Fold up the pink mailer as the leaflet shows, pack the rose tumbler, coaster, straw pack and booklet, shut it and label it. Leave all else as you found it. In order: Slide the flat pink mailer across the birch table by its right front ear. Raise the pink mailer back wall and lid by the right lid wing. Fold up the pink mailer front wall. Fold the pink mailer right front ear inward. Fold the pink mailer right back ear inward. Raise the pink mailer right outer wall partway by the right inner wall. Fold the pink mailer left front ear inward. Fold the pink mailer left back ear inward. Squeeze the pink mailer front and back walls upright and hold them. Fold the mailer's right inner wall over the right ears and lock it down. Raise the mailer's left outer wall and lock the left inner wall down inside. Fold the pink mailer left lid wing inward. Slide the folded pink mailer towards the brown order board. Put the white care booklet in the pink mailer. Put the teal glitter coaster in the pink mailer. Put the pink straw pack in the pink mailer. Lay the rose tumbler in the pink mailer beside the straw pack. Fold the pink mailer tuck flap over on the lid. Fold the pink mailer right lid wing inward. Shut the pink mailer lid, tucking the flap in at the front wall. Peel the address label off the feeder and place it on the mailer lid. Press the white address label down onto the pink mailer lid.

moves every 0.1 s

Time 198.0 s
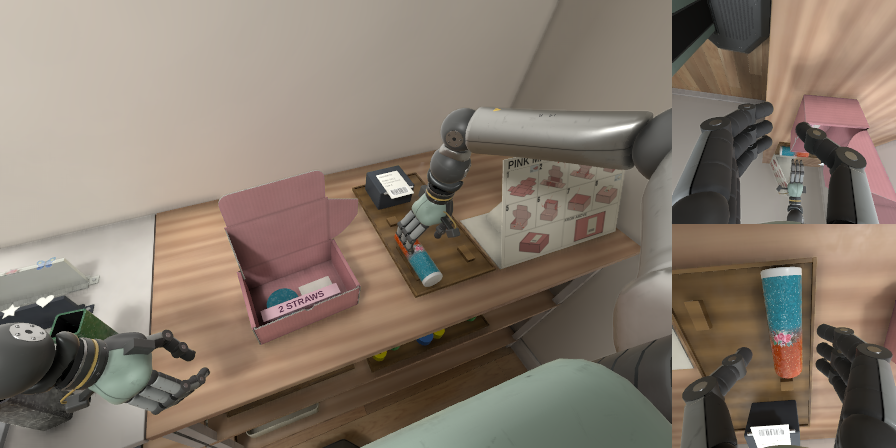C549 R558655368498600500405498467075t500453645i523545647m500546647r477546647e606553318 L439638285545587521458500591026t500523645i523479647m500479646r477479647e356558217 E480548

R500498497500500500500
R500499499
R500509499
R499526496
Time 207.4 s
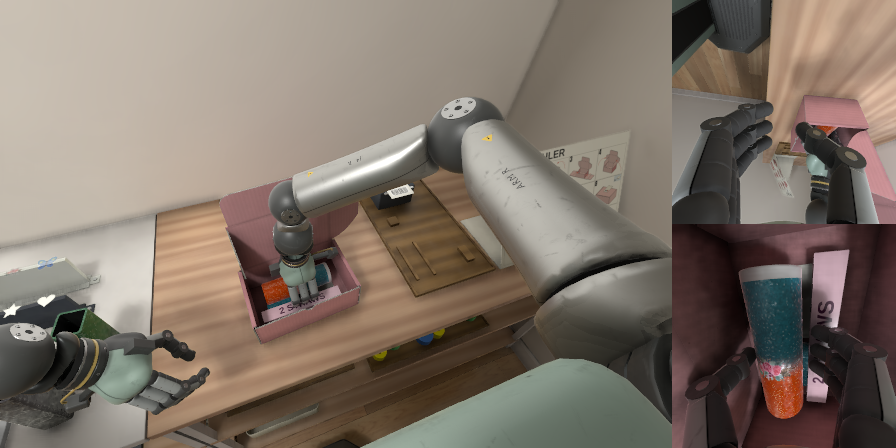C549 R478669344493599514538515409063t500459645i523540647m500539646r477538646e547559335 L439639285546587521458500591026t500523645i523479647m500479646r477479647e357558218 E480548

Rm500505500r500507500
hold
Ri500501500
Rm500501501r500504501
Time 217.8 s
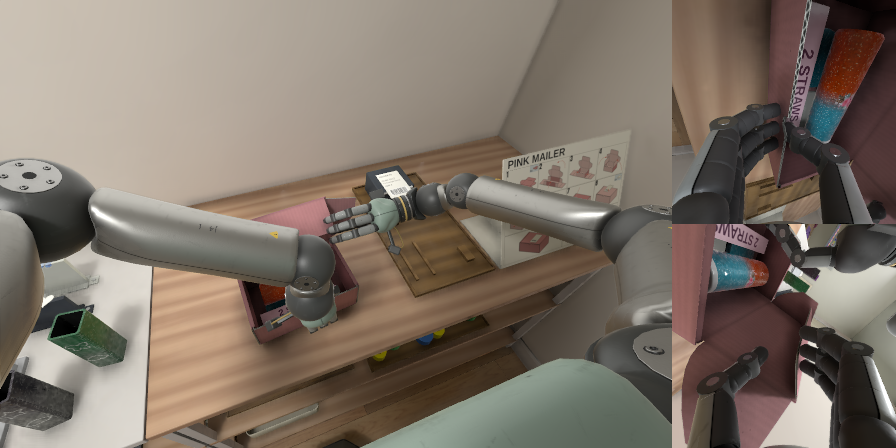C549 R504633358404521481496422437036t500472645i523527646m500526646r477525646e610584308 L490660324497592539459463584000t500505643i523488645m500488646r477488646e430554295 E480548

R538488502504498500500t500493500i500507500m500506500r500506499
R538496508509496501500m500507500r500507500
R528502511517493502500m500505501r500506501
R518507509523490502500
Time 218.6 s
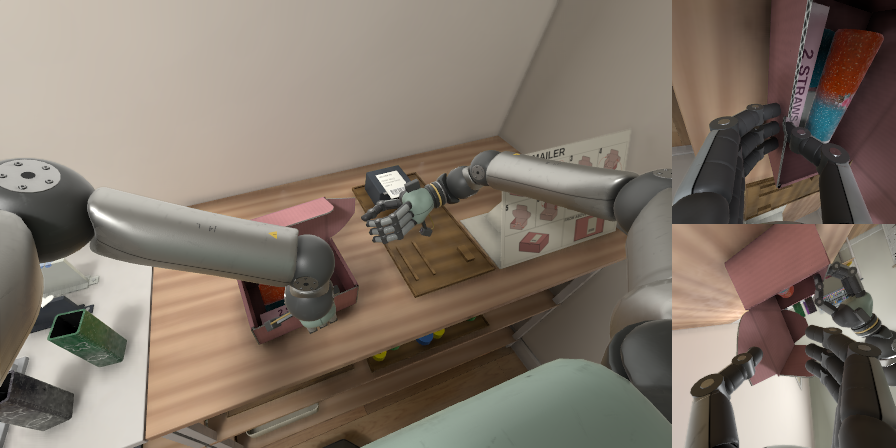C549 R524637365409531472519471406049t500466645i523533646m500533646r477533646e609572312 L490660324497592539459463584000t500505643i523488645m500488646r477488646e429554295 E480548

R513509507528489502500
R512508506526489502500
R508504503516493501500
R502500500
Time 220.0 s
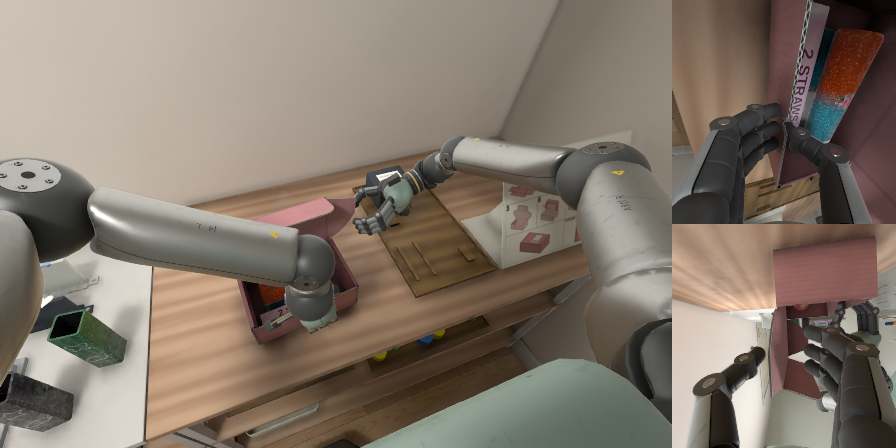C549 R515641373413537467536500407043t500469644i523531646m500531646r477531646e595570323 L490660324497592539459463584000t500505643i523488645m500488646r477488646e430554295 E480548

R506499469500496500500t500499500i500499500m500499500
R503499469500497500500t500499500
R497500468500499500500
R490499468500502500500
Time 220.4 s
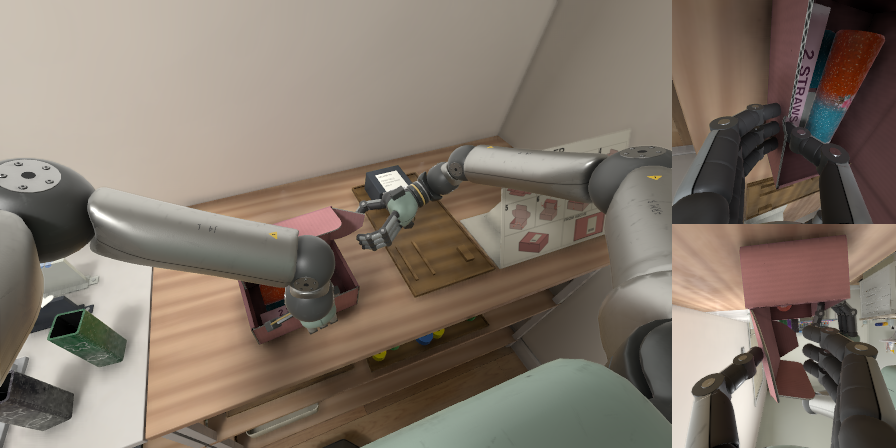C549 R516641360415538464539500408045t500467645i523530646m500530646r477530646e603569318 L490660324497592539459463584000t500505643i523488645m500488646r477488646e429554295 E480548

R484499470500504500500
R479499473500506500500t500499500i500499500r500499500
R474499478500510500500t500503500m500499500
R470499483500513500500t500507499i500497500m500497500r500497500
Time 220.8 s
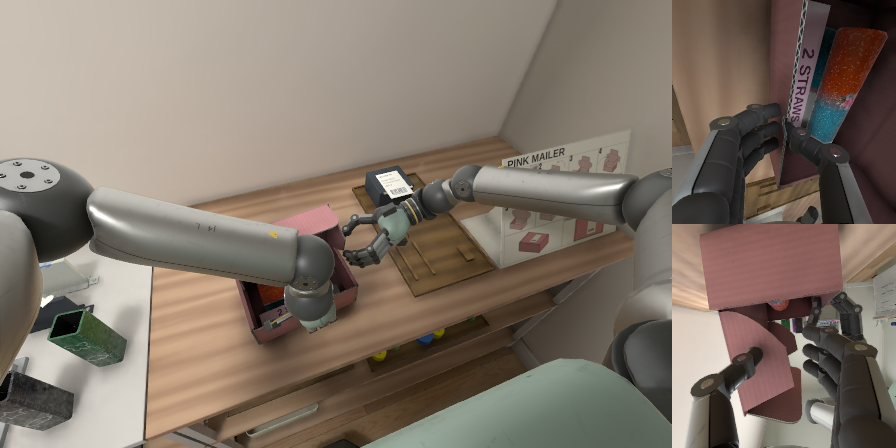C549 R507641350411538473529500404046t500466645i523529646m500529646r477530646e612572311 L490660324497592539459463584000t500505643i523488645m500488646r477489645e429554295 E480548

R468499489500515500500t500508499
R468499496500516500500t500508498i500496499m500496499r500496499e502507496
R469499502500517501500t500507499i500496499m500496499r500495499e497508500
R469499507501517501500t500497501i500501500m500501500r500501500 Lt500478486r500514494
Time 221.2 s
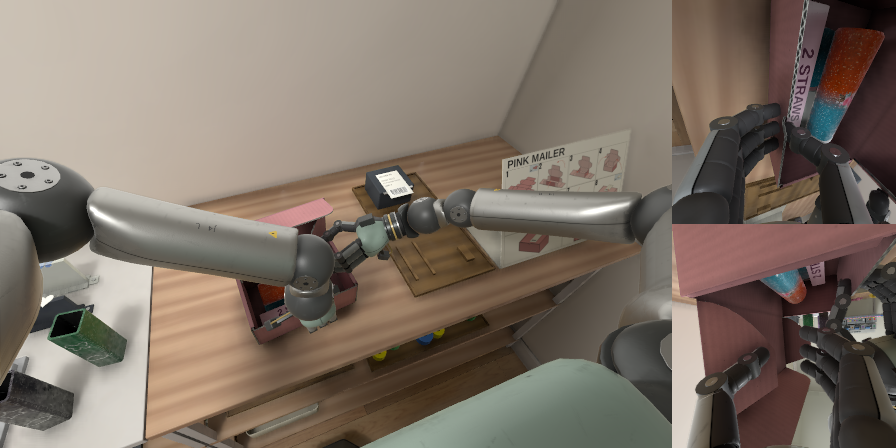C549 R494641349407538495505500400033t500475643i523525646m500525646r477526646e614575308 L490660324497592539459463584000t500505643i523488645m500488646r477489645e429554295 E480548

R472500512501516500500t500494503r500502501
R476499515500514500500t500493503i500503501m500503501
R486499510500509500500t500494502
Rt500495501
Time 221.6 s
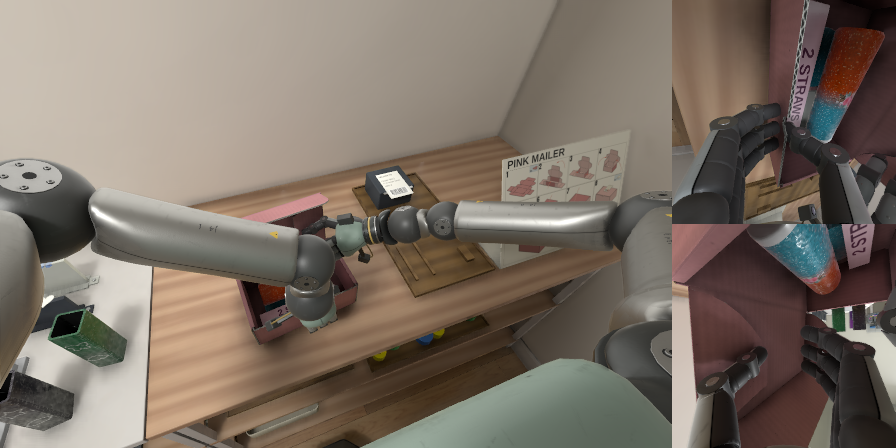C549 R485641355408537512487500401038t500471645i523527646m500527646r477527647e610579310 L490660324497592539459463584000t500505643i523488645m500489645r477489645e429554295 E480548

hold
hold
R499499500
hold
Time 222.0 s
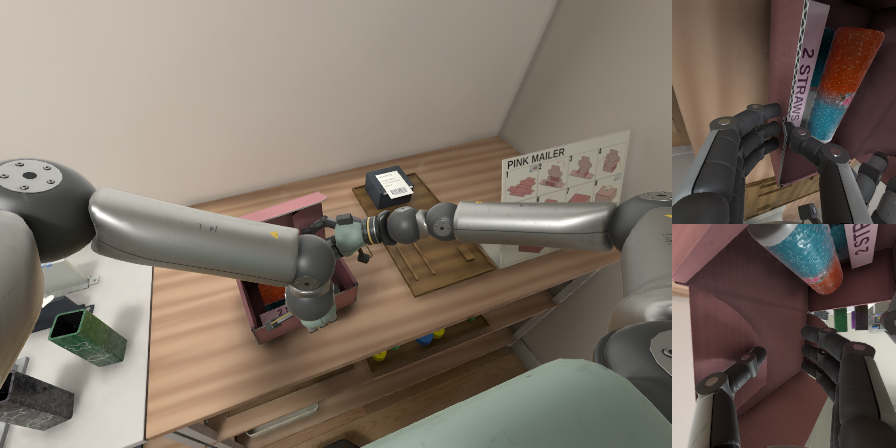C549 R484641355408537514485500401040t500470645i523528647m500528647r477528647e610580310 L490660324497592539459463584000t500505643i523488645m500489645r477489645e429554296 E480548

R499499499
hold
Rt500497500
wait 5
Rt500498500
hold
hold
Rt500498500
hold
R502499497500498500500
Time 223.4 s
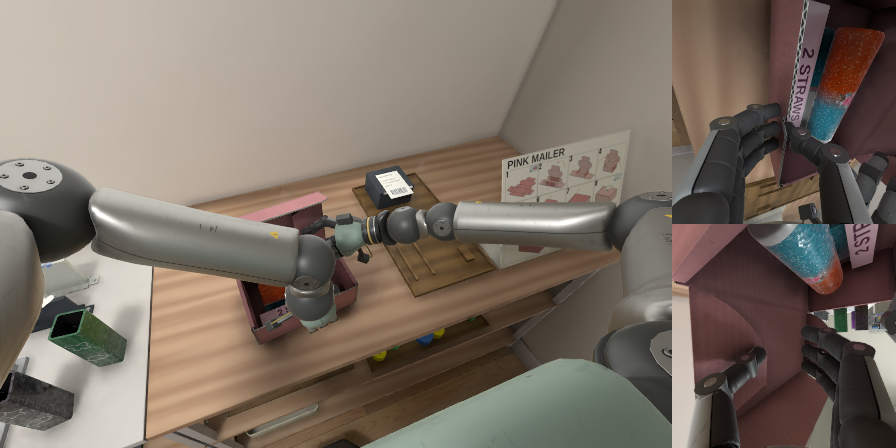C549 R484641355408537513486500401040t500470645i523528647m500528647r477528647e610580310 L490660324497592539459463584000t500505643i523488645m500489645r477489645e430554295 E480548

R514499488500490500500
R528499480500482500500i500501500m500501500r500501500 Lt500483490i500511495m500511495r500510496
R539499483500479500500 Lt500494497i500504499m500504499r500504499
R544498491500481500500t500497501i500502500m500502500r500502500 Lt500501500i500499500m500499500r500499500
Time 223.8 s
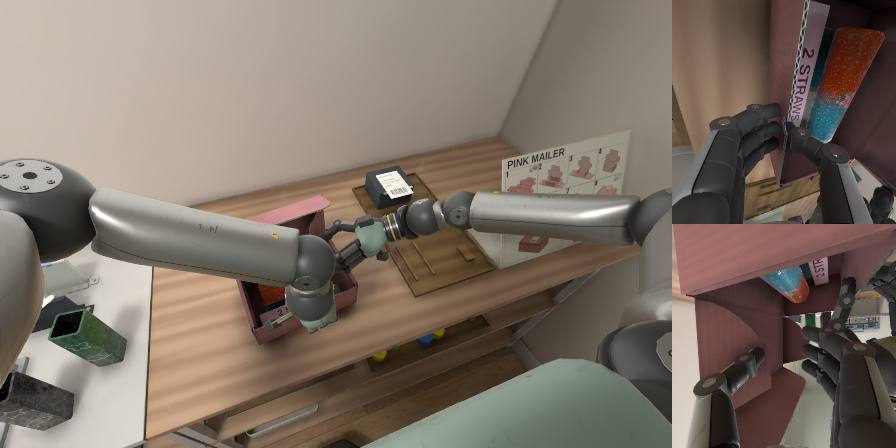C549 R498641349408537490511500401042t500469645i523528647m500528647r477528647e614575308 L490660324497592539459463584000t500506643i523488645m500488646r477488646e429554296 E480548

R545498502500485500500
R543499510500489500500t500499500 Li500499500m500499500
R543499515500494500500t500501500 Lt500500499i500499500m500499500r500499500
R540496512t500500499i500502500m500502500r500502500 L499496498
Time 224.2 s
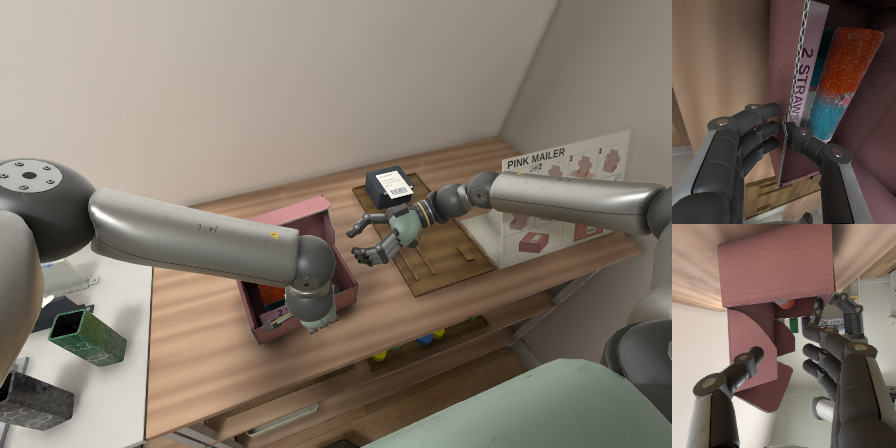C549 R517640353410537479523500403045t500467645i523530647m500530647r477530647e616571306 L490660324497592539459463583004t500508644i523486646m500486646r477487646e429554295 E480548

R530481492 L498481495t500504499i500495500m500496500r500496500
R514463471501499497500t500499500 L496467489t500514500i500491500m500492500r500491500
R488455464504498487500 L489471475t500520501i500488501m500488501r500488501
R467456468508497477500 L480484464t500518502i500487501m500487501r500487501
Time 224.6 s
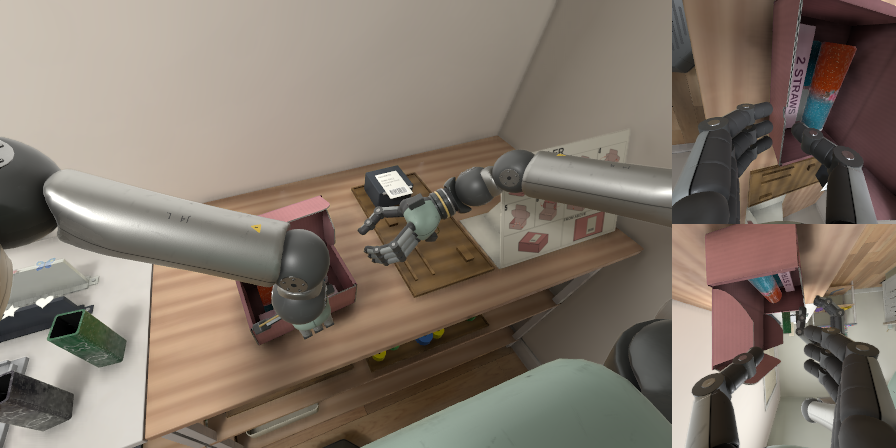C549 R518626343415549479525501403047t500467645i523531647m500531647r477531647e624563298 L486650317497592540459463583026t500521644i523476646m500477646r477478646e425547295 E480548

R455459473511496471500e483478523 L471493465t500515501i500487500m500487500r500487500
R451462477511495470500e464477543 L464497472t500512501i500487500m500487500r500487500
R453464479511496471500e447471551 L461499480t500512500i500488500m500488500r500487500
R456466479510497472500e433464553 L461499484t500512500i500488500m500488500r500488500
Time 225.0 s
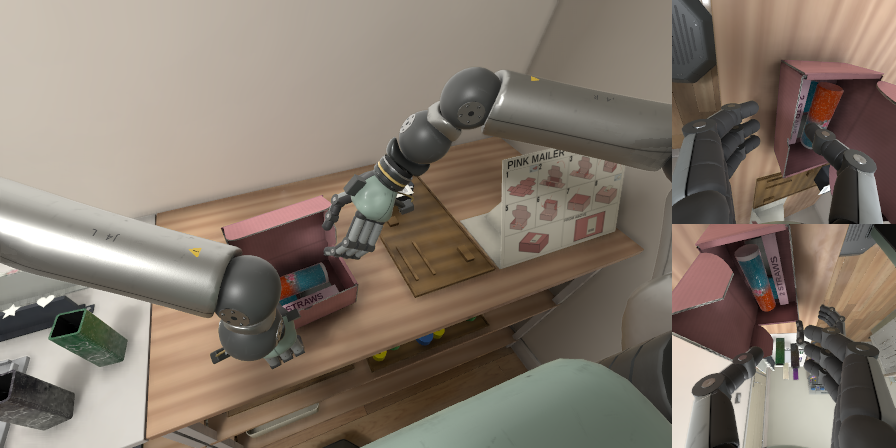C549 R499610333446583486532504405047t500466645i523531647m500531647r477531647e611552314 L471648306498592540459463583056t500535645i523461646m500462647r477462647e413545291 E480548

R458469481510497474500e421449545 L463499486t500513500i500488500m500488500r500488500
R458472484509497476500e412436531 L466499487t500513500i500488500m500488500r500488500
R456478491508497478500e407435515 L465499487t500513500i500488500m500488500r500488500
R450487505507497481500e404439500 L461499488t500513500i500488500m500488500r500488500
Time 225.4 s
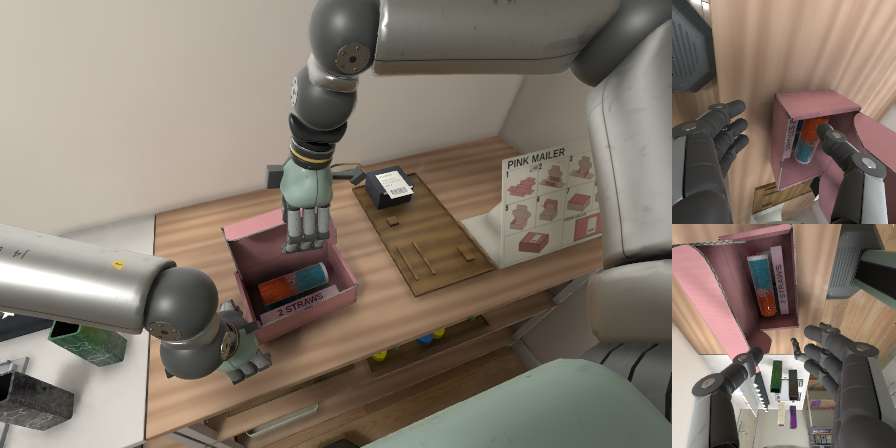C549 R481600330479598496538504407047t500466645i523531647m500531647r477531647e575527328 L456648302497592540459463583084t500550645i523447647m500448647r477448647e397544283 E480548

R445495518506498485500e404447486 L458500492500501500500t500512500i500490500m500490500r500490500
R445500526506499487500e406467480 L460502501501504498500i500494500r500494500
R449506531505498489500e411490480 L464503509501509496500i500498500m500498500r500499500
R459514536503498493500 L472504516501516494500i500501500m500501500
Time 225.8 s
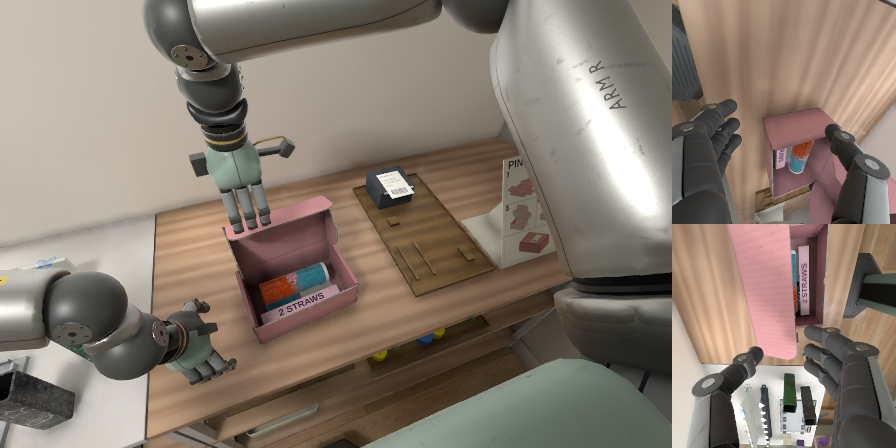C549 R459601344498600502540503408047t500466645i523531647m500531647r477531647e536511322 L440649304505592540466464587101t500559645i523439647m500440647r477441647e375546263 E480548

R472517538 L480504522501521492500i500502500
R489512523 L486504529502523491500i500502500e480508463
R501505508 L489504535503524491500
L489504537503524491500
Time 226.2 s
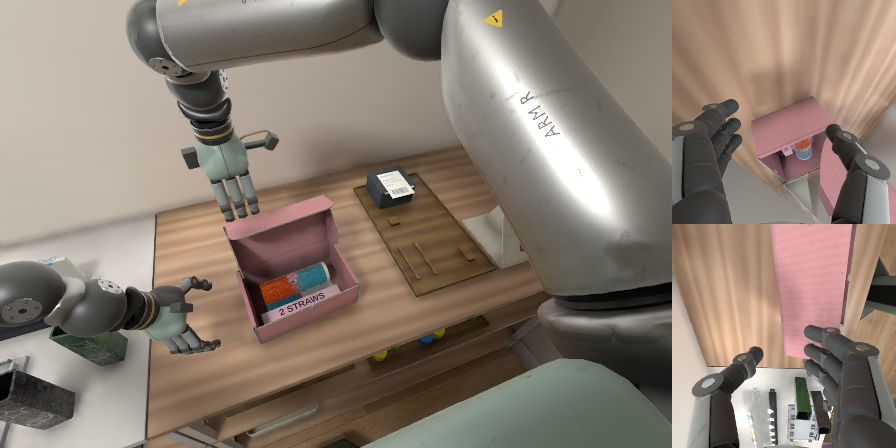C549 R455605353499600503540503409047t500466645i523531647m500531647r477531647e523516319 L434652317530589535492466594101t500560645i523441647m500441647r477441647e365550246 E480548

L488505535503523491500
L488507535503523491500
R499500498 L494509533503522492500
L510512529502514495500
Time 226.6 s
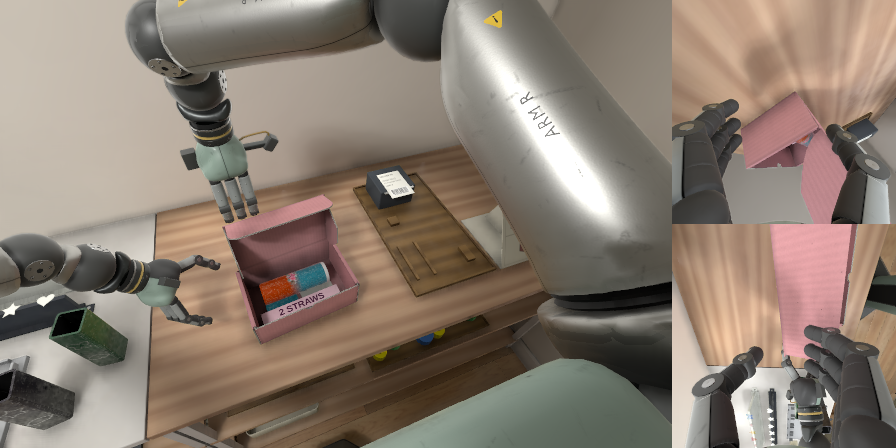C549 R454606352499600503541503409047t500466645i523531647m500531647r477531647e523516320 L431656332551582525518462591101t500560645i523441647m500441647r477441647e368554252 E480548

L525516525501506498500
L534519520500502500500
L533518515e522514528
L521511508e515507518
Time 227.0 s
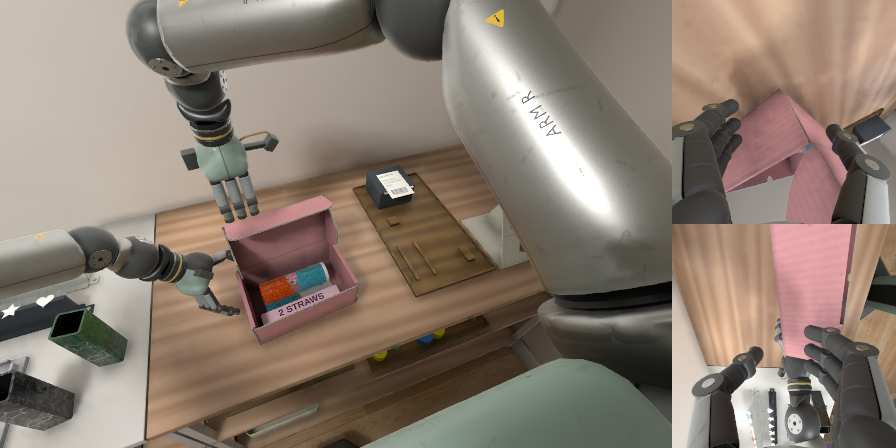C549 R454606352499600503541503409047t500466645i523531647m500531647r477531647e523516319 L443664340553582523521462590101t500560645i523441647m500441647r477441647e377560265 E480548

Le505503505
L500499499
hold
L501499499
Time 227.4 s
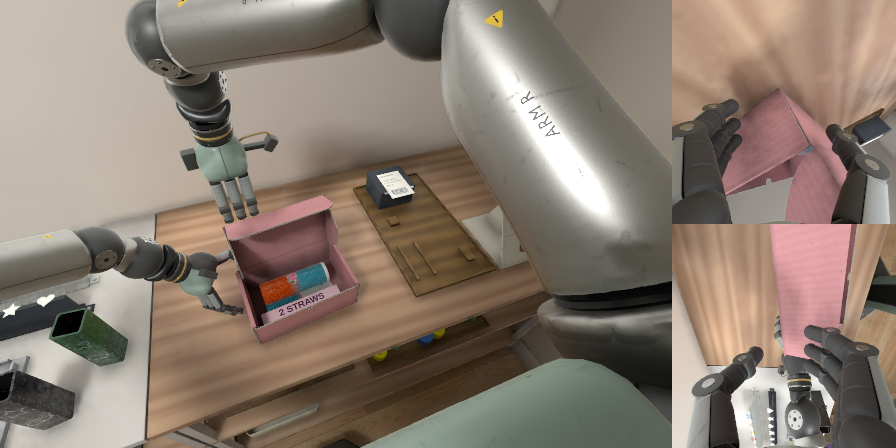C549 R454606352499600503541503409047t500466645i523531647m500531647r477531647e523516320 L444664340552582523520462590101t500560645i523441647m500441647r477441647e378561266 E480548

hold
R504499500
R505500500 L503499500
R504500500
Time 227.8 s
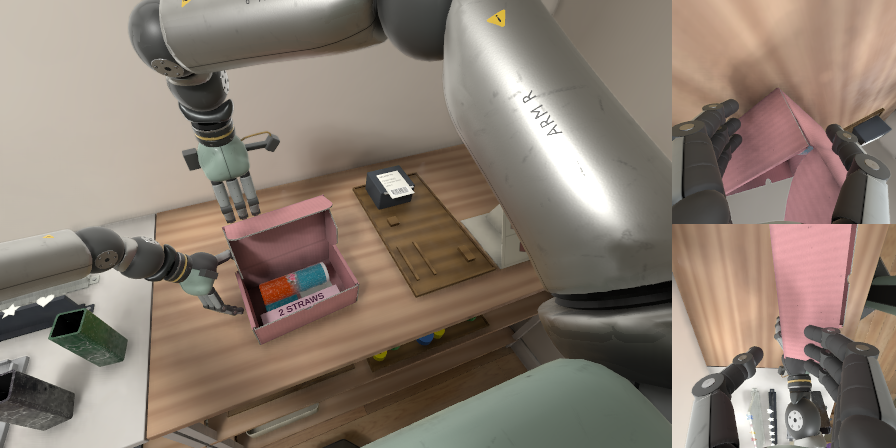C549 R455606352499600503541503409047t500466645i523531647m500531647r477531647e523516320 L444664340552582523520462590101t500560645i523441647m500441647r477441647e378561266 E480548

R503499500 L502499499
hold
hold
hold
R500513497497499498500 L504500496
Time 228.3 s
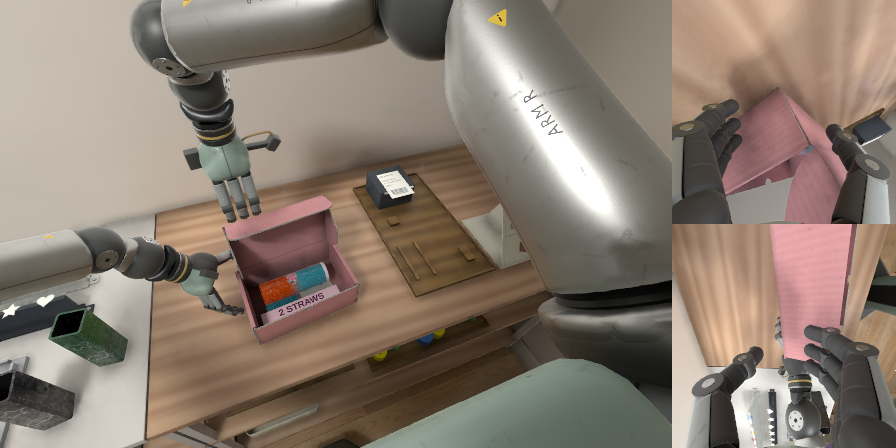C549 R455606352499600503541503409047t500466645i523531647m500531647r477531647e524516320 L444664340552582523520462590101t500560645i523441647m500441647r477441647e378561266 E480548

R499526494494498497500 L507501492500499500500
R501530491493499497500 L507502490500498500500
R505526489494500497500t500501500 L507501491
R510520483498500499500 L505500494
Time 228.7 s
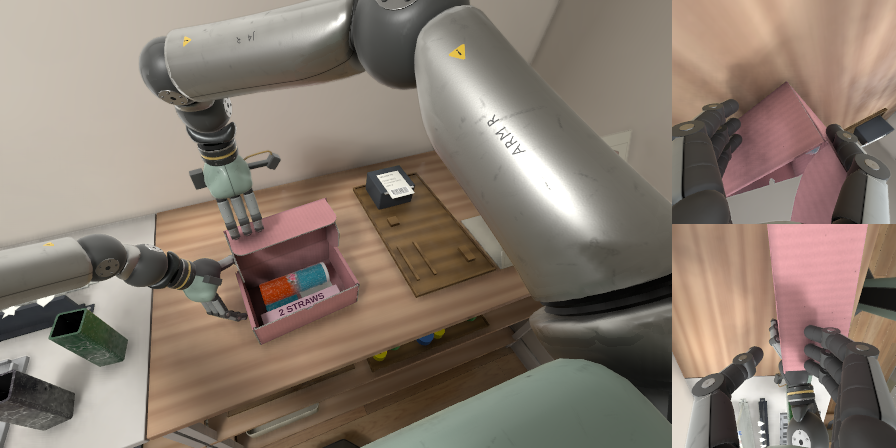C549 R455617349504600493542493409047t500466645i523531647m500531647r477531647e519524321 L447665337552582524519462590101t500560645i523441647m500441647r477441647e377561265 E480548

R513517478503500501500
R515513475508500504500m500499500 L503499499500500500500
R516512473511500505500m500499500 Lt500499500
R514514473512500506500m500499500
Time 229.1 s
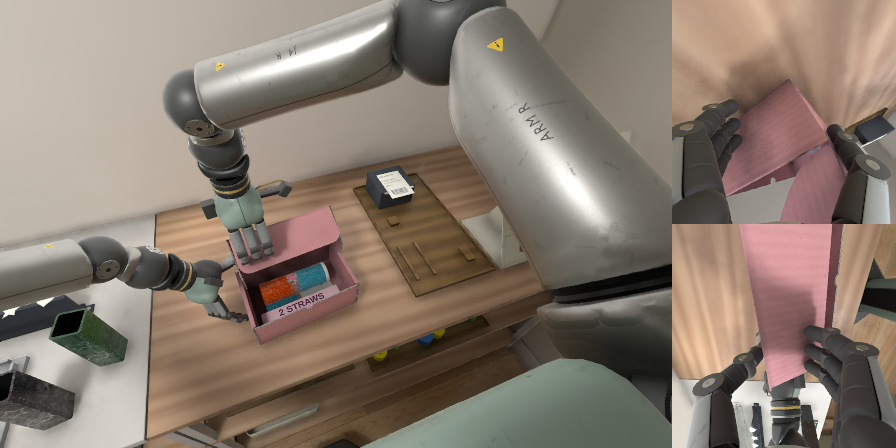C549 R460623339499600503542503409046t500467645i523531647m500531647r477531646e530524326 L447665336552582524518462591101t500560645i523441647m500441647r477441647e377562265 E480548

R513517474511500506500m500501500e515501505
R511521477510500505500
R509523482509500505500
R507526486509499504500
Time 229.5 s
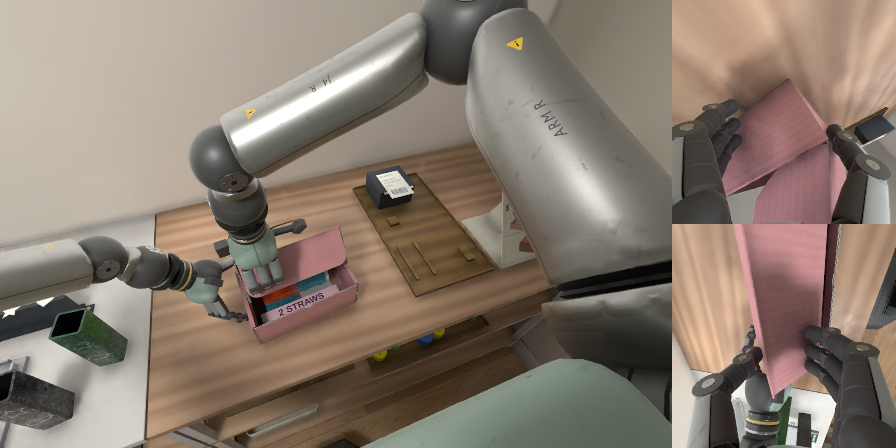C549 R464632330491598519541521411048t500466645i523532647m500532647r477532647e534526328 L447665337552582524518462591101t500560645i523441647m500441647r477441647e377562265 E480548

R506528491508500503500 Lt500499500
R503528496m500499500
R501526500500500500500
R502523498501500501500i500498500m500498500r500498500
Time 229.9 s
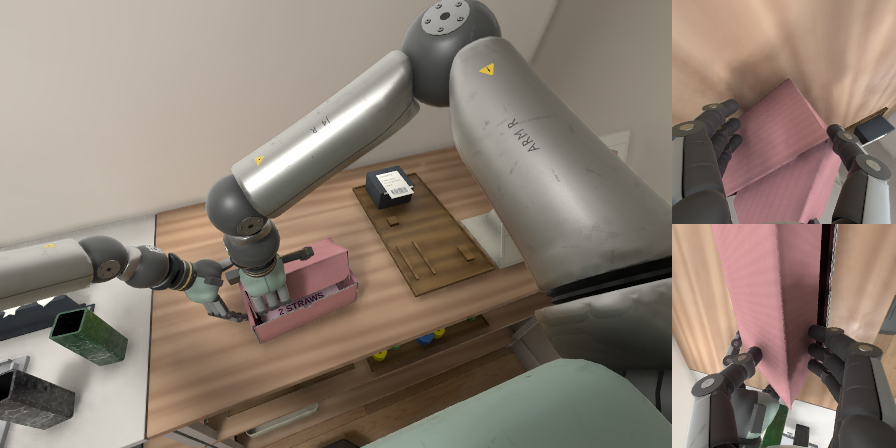C549 R465643327489596525541527413053t500465645i523536647m500536647r477536647e531533330 L447665337552582524518462591102t500561645i523441647m500441647r477441647e377562266 E480548

R504519494503500502500t500506499i500494499m500495499r500494499 Lt500498500
R504513495t500507499m500493499
R502505499m500494499 L500499499
hold
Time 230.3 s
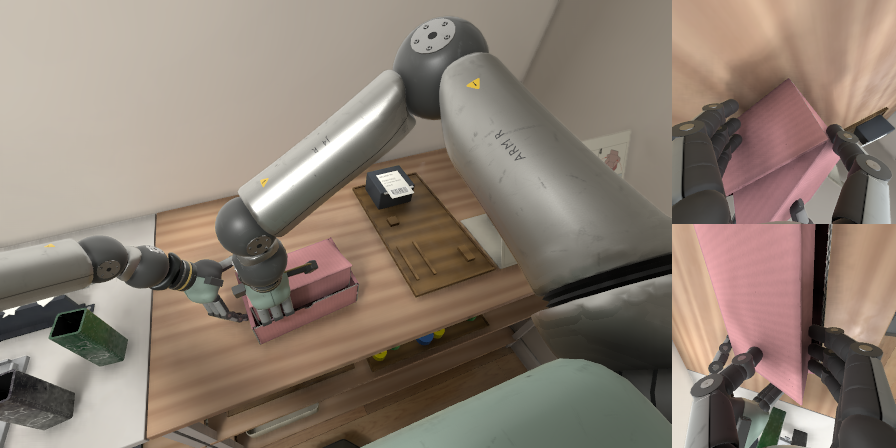C549 R467648324487595528540531414051t500466645i523535647m500535647r477535647e531536330 L447665337552582524518462591101t500560645i523441647m500441647r477441647e377562265 E480548

hold
R502501499492500496500t500505500i500496500m500497500r500497500
R503501497486500492500t500502500i500499500m500499500r500499500 Lt500498500
R503503496486500493500t500499500i500501500m500501500r500501500
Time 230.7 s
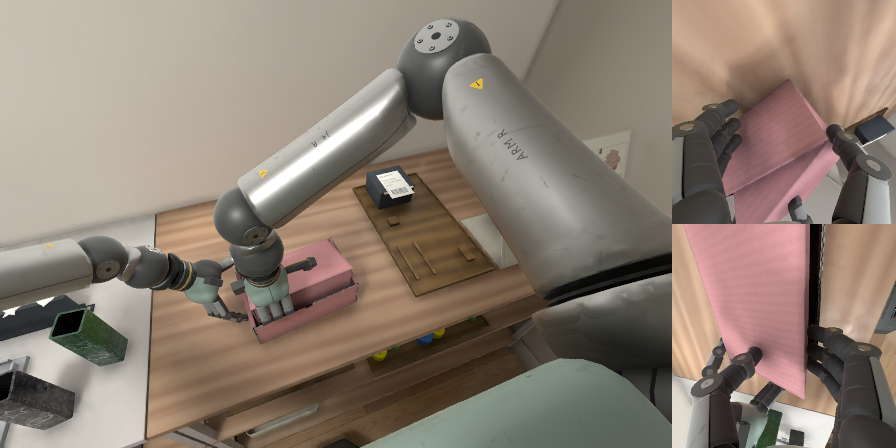C549 R467648324491598519541521411052t500465645i523534647m500534647r477534647e531536330 L447665337552582524518462591101t500560645i523441647m500441647r477441647e377562265 E480548

R504506495490500495500t500501500
R504508494494500497500t500502500
R504510494t500501500i500501500m500501500r500501500e496505500
R504511494498500499500t500499500i500504500m500504500r500503500
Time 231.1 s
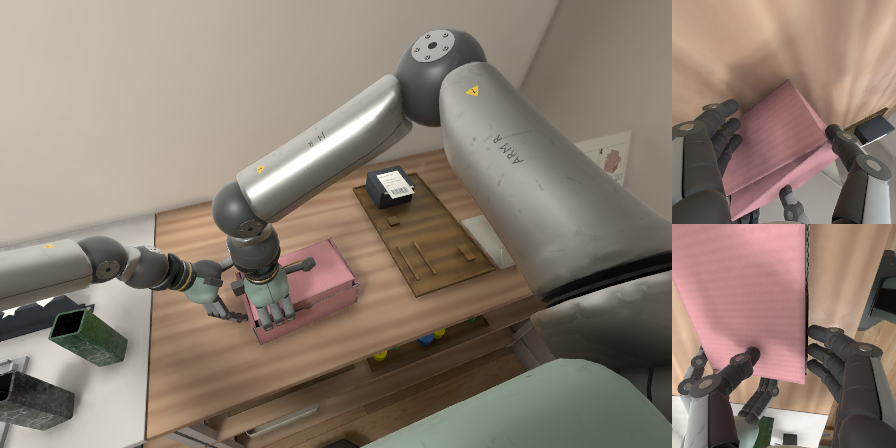C549 R468651321496599509542510410055t500463645i523535647m500535647r477535647e531539330 L447665336552582524518462591100t500559645i523441647m500441647r477441647e377562265 E480548

R504511494t500495500i500507500m500507500r500507500 Lt500500501
R503509496t500492499i500507500m500507500r500508500
R502506499t500492499r500505500
R501505500
